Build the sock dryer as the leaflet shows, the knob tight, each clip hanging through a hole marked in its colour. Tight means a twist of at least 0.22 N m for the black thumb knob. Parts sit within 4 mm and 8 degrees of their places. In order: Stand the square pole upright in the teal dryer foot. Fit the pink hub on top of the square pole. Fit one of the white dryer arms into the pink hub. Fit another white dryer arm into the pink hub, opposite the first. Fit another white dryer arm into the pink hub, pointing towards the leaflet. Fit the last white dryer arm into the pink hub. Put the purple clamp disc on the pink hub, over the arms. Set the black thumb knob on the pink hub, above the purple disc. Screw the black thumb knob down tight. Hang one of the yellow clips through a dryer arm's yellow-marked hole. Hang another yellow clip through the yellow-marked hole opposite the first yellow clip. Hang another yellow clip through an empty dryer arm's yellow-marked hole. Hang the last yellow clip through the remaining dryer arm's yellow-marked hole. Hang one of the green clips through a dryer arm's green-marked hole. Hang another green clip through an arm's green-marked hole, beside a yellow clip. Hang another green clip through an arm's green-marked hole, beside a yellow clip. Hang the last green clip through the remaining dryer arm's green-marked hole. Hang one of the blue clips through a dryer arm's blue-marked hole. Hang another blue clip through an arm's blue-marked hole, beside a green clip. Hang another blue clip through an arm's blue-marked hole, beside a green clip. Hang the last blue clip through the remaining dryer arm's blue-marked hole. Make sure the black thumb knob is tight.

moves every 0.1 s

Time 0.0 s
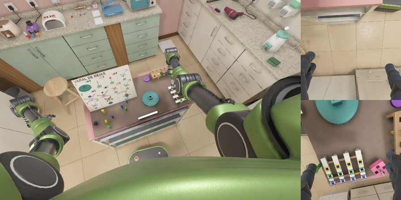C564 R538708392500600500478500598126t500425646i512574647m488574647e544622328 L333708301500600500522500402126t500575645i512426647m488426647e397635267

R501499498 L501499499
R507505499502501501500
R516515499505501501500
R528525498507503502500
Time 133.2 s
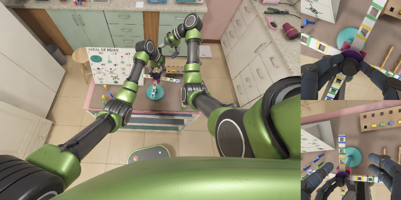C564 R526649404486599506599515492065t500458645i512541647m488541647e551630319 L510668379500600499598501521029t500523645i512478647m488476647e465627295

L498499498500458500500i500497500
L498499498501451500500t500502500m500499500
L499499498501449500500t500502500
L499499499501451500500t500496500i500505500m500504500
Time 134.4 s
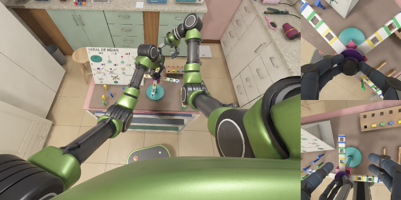C564 R526649404486599506599515492065t500458645i512541647m488541647e551630320 L510668379498600499588502548025t500521645i512479647m488479646e465631291

L501498500500552498500t500499500i500501500m500501500
L501498499500529498500t500501500i500499500m500499500
L499498499500497499500t500503500i500498500m500498500
L499499498500473500500t500504500i500497500m500496500
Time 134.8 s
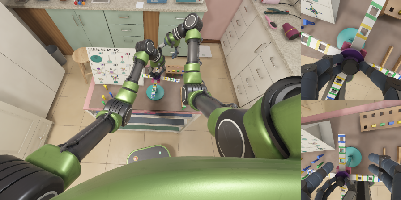C564 R526649404486599506599515492065t500458645i512541647m488541647e551630319 L510668380499600500598501520029t500524645i512477647m488477646e465627295

L498499498500457500500i500497500
L499499498500451500500i500497500
L498499498501449500500
L499499499501451500500t500496500i500506499m500504500
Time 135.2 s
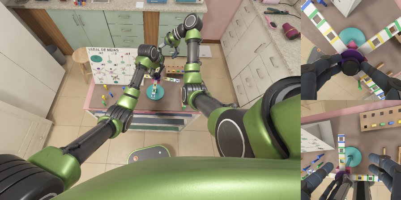C564 R526649404486599506599515492065t500458645i512541647m488541647e551631320 L510668380499600499574501567034t500526645i512474647m488475646e465631290

L499499499501465500500t500495500
Lt500495500i500506500m500504500
Lt500499500i500504500m500505500
L499499498501503500500t500498500i500501500m500501500
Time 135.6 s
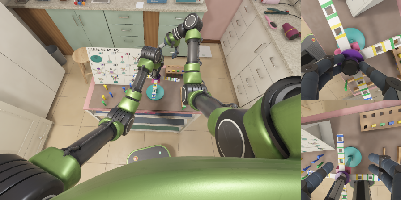C564 R526649404486599506599515492065t500458645i512541647m488541647e551630320 L509668380500600499557501582027t500523646i512480647m488478647e466633288

L500499498500524500500t500494498i500503499m500503499
L500499498500546500500t500490497i500505498m500505498
L501499499500564500500t500494498i500504499m500504499
L501499500500568499500t500496499i500503499m500503499
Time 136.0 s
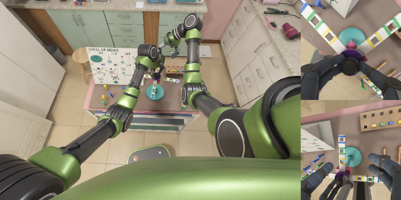C564 R526649404486599506599515492065t500458645i512541647m488541647e551630320 L510668379498600499588502547025t500521645i512480647m488478646e465631291

L501498500500552498500t500499500i500501500m500501500
L500498500500528498500t500501500i500499500m500499500
L499499499500497499500t500503500i500498500m500498500
L498499498500473500500t500504500i500496500m500496500
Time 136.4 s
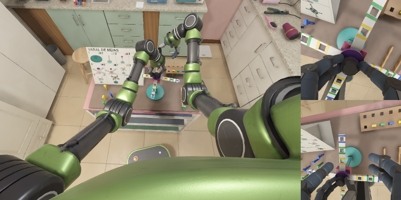C564 R526649404486599506599515492065t500458645i512541647m488541647e551630319 L510668380499600500599501517028t500523645i512479647m488477647e465627296

L498499498500458500500
L499498498501451500500i500496500m500498500
L499499498501449500500t500501500i500498500
L499499499501451500500t500496500i500505500m500504500
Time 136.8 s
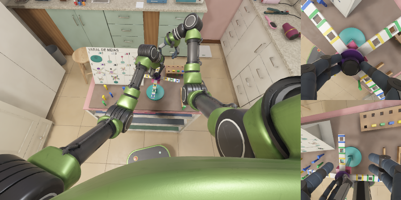C564 R526649404486599506599515492065t500458645i512541647m488541647e551631320 L510668380499600499574501567034t500526645i512475647m488474647e465631290

L499499499501464500500t500495500m500505500
L499499499501480500500t500495500m500505500
L499499499501494500500t500495500i500504500m500505500
L499499499500504500500t500497499i500502499m500502499
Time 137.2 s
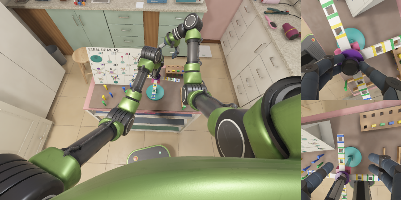C564 R526649404486599506599515492065t500458645i512541647m488541647e551630320 L509668380499600500557501582026t500522646i512480647m488478647e467633288

L500499498500524500500t500494497i500504498m500505498
L500499498500546500500t500492497i500506498m500507498
L501499499500563500500m500507498
L501498499500568499500t500492498m500507498
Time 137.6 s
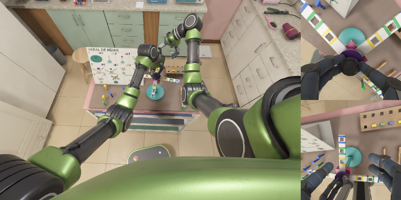C564 R526649404486599506599515492065t500458645i512541647m488541647e551630320 L510668379498600499583502556024t500521645i512481646m488478647e465631291

L501498500500551498500
L500498499500530498500i500506498
hold
hold
